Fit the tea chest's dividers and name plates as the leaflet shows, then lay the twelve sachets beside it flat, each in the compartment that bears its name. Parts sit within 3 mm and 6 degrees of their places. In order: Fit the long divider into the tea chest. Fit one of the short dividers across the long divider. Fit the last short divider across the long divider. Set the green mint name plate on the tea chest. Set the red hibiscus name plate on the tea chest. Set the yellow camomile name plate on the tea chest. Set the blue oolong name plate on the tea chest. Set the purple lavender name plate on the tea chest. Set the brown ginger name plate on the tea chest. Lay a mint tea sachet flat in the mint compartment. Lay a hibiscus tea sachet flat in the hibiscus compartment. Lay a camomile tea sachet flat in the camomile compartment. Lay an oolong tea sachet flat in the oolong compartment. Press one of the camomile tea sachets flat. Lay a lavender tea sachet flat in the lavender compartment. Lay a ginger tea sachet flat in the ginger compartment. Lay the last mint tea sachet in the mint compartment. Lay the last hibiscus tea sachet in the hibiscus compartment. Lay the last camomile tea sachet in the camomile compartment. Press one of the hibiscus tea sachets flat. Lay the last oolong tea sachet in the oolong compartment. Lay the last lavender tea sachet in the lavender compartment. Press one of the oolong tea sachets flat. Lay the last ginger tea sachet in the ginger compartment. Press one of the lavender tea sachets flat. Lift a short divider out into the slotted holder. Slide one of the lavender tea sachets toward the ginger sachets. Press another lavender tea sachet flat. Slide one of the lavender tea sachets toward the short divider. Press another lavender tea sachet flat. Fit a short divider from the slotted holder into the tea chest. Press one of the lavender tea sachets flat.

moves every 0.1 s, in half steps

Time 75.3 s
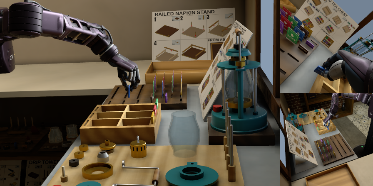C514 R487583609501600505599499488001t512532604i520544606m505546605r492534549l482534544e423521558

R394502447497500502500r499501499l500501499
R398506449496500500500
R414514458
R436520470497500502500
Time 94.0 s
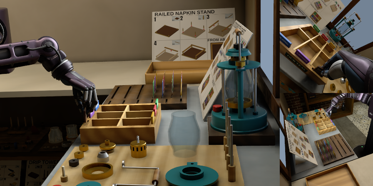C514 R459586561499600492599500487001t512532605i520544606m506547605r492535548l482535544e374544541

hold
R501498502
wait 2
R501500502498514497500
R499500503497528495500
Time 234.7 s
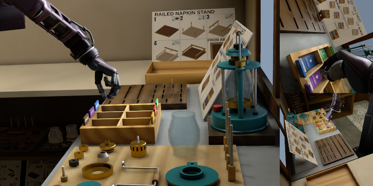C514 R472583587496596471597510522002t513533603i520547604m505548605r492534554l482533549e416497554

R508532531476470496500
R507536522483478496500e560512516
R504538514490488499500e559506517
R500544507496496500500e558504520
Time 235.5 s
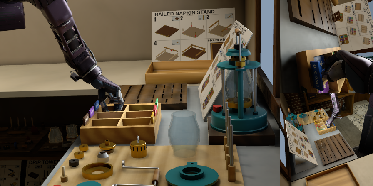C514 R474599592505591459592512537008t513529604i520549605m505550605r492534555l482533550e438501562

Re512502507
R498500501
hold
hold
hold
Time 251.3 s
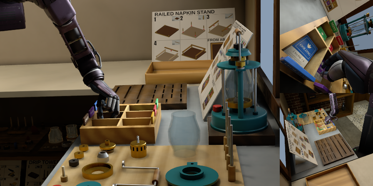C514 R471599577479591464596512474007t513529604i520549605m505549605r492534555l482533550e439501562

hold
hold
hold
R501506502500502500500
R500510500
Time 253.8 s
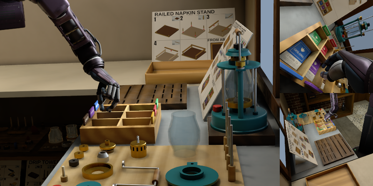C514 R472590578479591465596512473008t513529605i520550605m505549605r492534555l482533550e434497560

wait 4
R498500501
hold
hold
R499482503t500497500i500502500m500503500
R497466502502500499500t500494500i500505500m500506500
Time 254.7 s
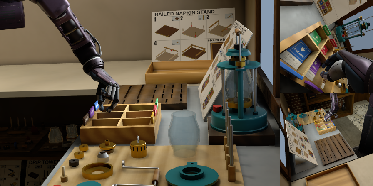C514 R471589578479591465596512473009t513529605i520550605m505550605r492534555l482533550e434497559

R492452503507498496500
R487448501513496491500t500495500i500505500m500505500
R477444501523492488500t500496500
R469444501529490486500t500496500i500504500m500504500
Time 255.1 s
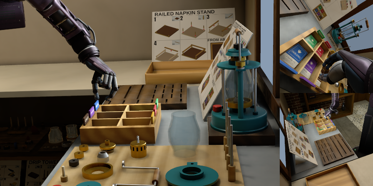C514 R469580578484595472597510476021t513523605i520556605m505556605r492534555l482533550e422491556

R465444501534488483500
R465446501535488480500t500497500i500504500m500503500
R468454502531488482500
R472462501526490485500t500498500
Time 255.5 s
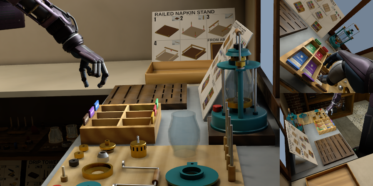C514 R463570578497600492599502485028t513519604i520560605m505560605r492534555l482533550e400482555

R485476503518494491500
R495490503
hold
hold
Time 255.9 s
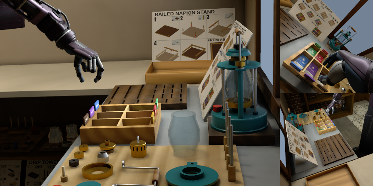C514 R461567579501600500599499488030t512518604i520561605m505560605r492534555l482533550e393480556

hold
hold
R506498501493502504500t500501500i500499500
R513498501487504509500t500506499i499497500m500498500r500500499l500500499
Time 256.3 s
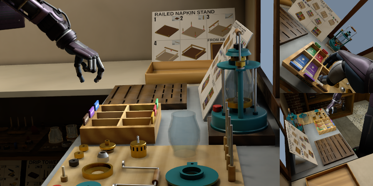C514 R462567578499600498599500487029t512519604i520561605m505560605r492534555l482533550e394479556

R521510503479506511500t500504500i500496500m500496500r500500501l501500500
R525524505475508513500t500504500i500498500m500499500r499500500
R527536504474508515500t500502500i500495500m500496500r500500501l500500501
R527542502474510515500t500502500i500498500m500499500r500500499
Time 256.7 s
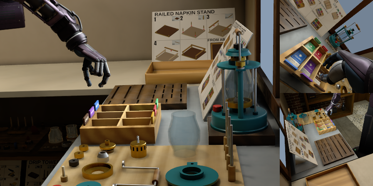C514 R466572578490598483598507482021t513523604i520556605m505557605r492534556l482533550e407482555

R527550502474510515500t501506498i499496499m500497499r500500498l500500498
R525556503475508513500t500503500i500495500m500496500r500499500l501500500
R522566505476506511500t500503500r500500501
R519570504479506509500m500497501l500500501
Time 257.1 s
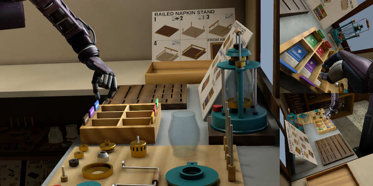C514 R470583577481593469596511475012t513527604i520551605m505553605r492533555l483533550e425490557

R511562502485504507500t500502501i500498500m500497501
R506548501t500502499i500497499m500498499r500500499
R499544503t500501500i500499500m500498500r500500499
R499546503r499500500
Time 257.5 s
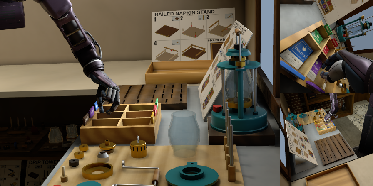C514 R471593577478591465596512473008t513529604i520549605m505550605r492534555l482533550e436497561

R499544503r500500501
R501536502
R501522502
hold
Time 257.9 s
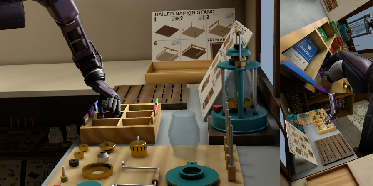C514 R471599577479591465596512474009t513528604i520549605m505550605r492534556l482533550e442500563

R498500501
hold
hold
R499504503
R499508503
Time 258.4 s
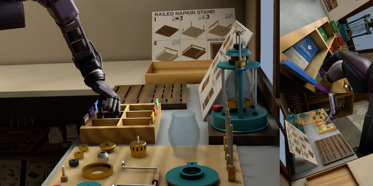C514 R471600577479591465596512474009t513528604i520549605m505550605r492534556l482533550e442500564

R498508501497500499500
hold
hold
R496502500i501502500
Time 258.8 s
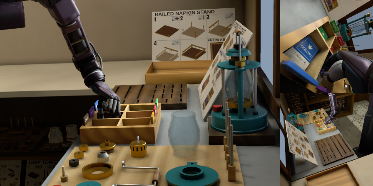C514 R471600577479591464596511473008t513528604i520548605m505550605r492534556l482533550e443501564

R493502500
R490502499
R493502500i500503501
R494502502
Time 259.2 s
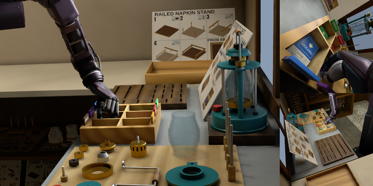C514 R470600577479591464596512473008t513528604i520548604m505550605r492534556l482533550e442501564

R496502500
Ri501504502
R498506501
R500510500
hold
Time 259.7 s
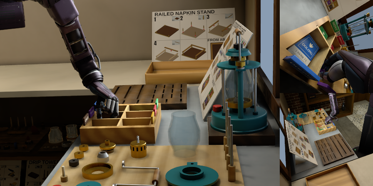C514 R470600577479591464596511473008t513528604i519547605m505550605r492534556l482533550e442501564

R498510501
Ri502507502
R498508501501500502500
Ri502508502
R501508502i502509503
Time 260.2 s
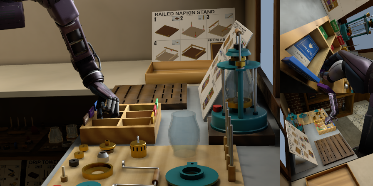C514 R470600577480591464596511473007t513528604i519546604m505550605r492534556l482533550e442501564

Ri503510503
hold
R501508502i503512503
R502508503
Ri503513503
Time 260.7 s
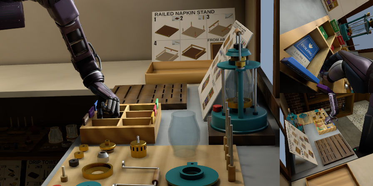C514 R471600577479591464596511473007t513528604i519546604m505550605r492534556l482533550e443501564

R502508503i503514504
R505508504i504515504
Ri504516504
R505508504i504518504
R505508504
Ri504520504
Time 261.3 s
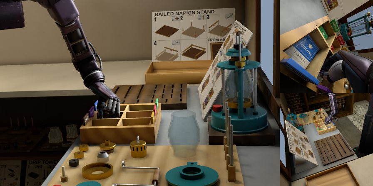C514 R471600577479591464596511473007t513528604i519545604m505550605r492534556l482533550e443501564

R508508505
Ri505522504
Ri505522503
hold
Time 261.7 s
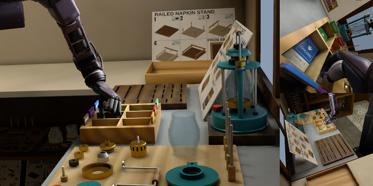C514 R472600578479591464596511473008t513528604i520548605m505550605r492534556l482533550e443501564

Ri504520502
hold
hold
Ri504515503
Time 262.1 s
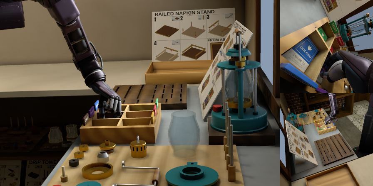C514 R472600578480591464596511473011t513528604i520553605m505550605r492534556l482533550e443501564

R498508501
R498498501
R500484500i504512502
R500466500i503510502e470486483
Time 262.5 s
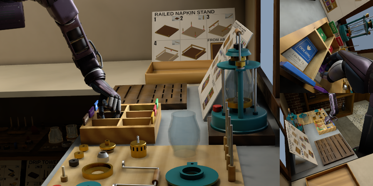C514 R472598577479591464596512473016t513528604i523564608m505550605r492534556l482533550e442500564

R501446502i501500500
R498424504i497489499
R498414504i497488498
R498424501i497489498
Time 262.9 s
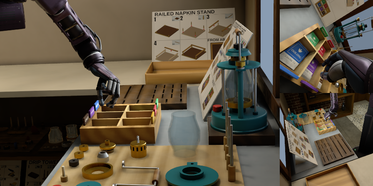C514 R472584578479591464596512473011t513528604i521554607m505550605r492534556l482533550e432495559

R498444501
R501470502
hold
hold
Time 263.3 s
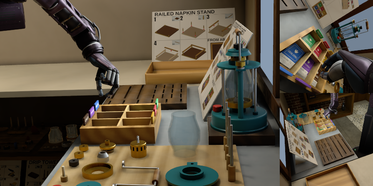C514 R472579577479591464596512473009t513528604i520550606m505550605r492534556l482533550e428492557

hold
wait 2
B500500495
B500500484
B500500468
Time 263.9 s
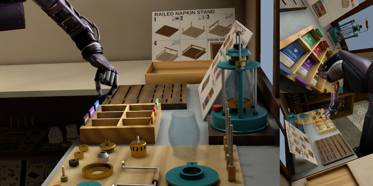C514 R471579576478591465595512472009t513528604i520550606m505550605r492534556l482533550e426492556

B500500454
B500500442
B500500432
B500500427
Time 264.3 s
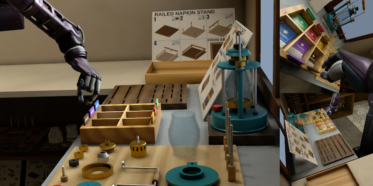C514 R456579560473591469590512457009t513528604i520550606m505550605r492534556l482533550e409492548

B500500424
B500500425
B500500428
B500500436
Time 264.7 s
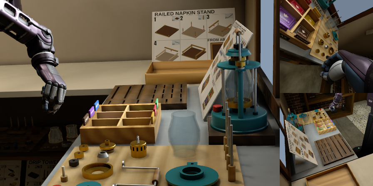C514 R434579543467591475578512439009t513528604i520550606m505550605r492534556l482533550e385492542

B500500446
B500500459
B500500474
B500500489
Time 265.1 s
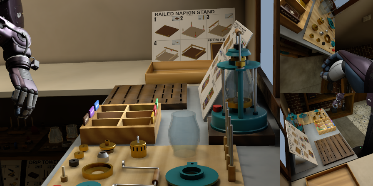C514 R419579536464591480570512429009t513528604i520550606m505550605r492534556l482533550e371492540

hold
hold
hold
hold
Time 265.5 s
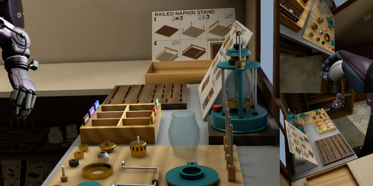C514 R419579536464591480570512429009t513528604i520550606m505550605r492534556l482533550e370492540

hold
Rt500498501i500502500m500503500
hold
Rt500498500
hold
Rt500497500i500503500m500502500
R501498502
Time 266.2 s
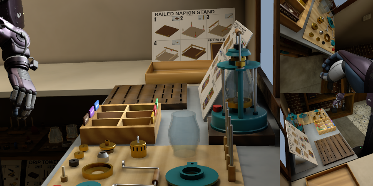C514 R418579536464591480570512429014t513526605i520553606m505553605r492534556l482533550e370492540

R506494506500494500500t500498500
R515488509503486501500
R529486515504476500500
R538490518507466500500
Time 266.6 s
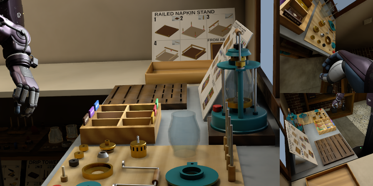C514 R420578536465591478574513433018t513524605i520555606m505554605r492534556l482533550e370491541

R543496522507462500500
R546500523507458500500
R546502523507458500500
R546502523507458500500
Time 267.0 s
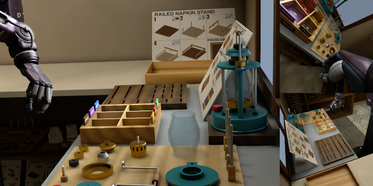C514 R429577541472592474589516458018t513524605i520555606m505554605r492534556l482533550e372491540

R544504524507460500500
R544504524508460497500
R544506524509458499500
R546506523507458500500
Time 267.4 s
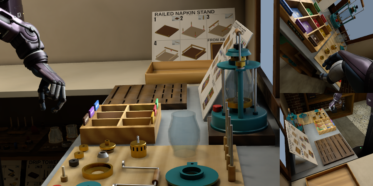C514 R438578545479594472597517484018t513524605i520555606m505554605r492534556l482533550e375492540

R546506523507458500500
R546506523506460498500
R545506521509460499500
R545506521507460500500
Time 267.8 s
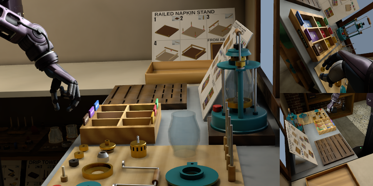C514 R447580549487595472598517511018t513524605i520555606m505554605r492534556l482533550e379493539

R545506521507458500500
R546506523507458500500
R545508521507458500500
R545506521507458500500
